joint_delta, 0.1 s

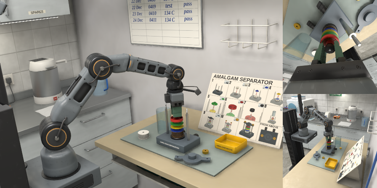R joints 21 35 75 0 70 -165, 561 -194 166, 0 0 -100, -59 -81 0, 27. Torso joints 536. Base. Camera -457 -1121 690, 63 72 -29, 73 -68 -9

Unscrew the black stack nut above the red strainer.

R500500499500501590515 B500500500
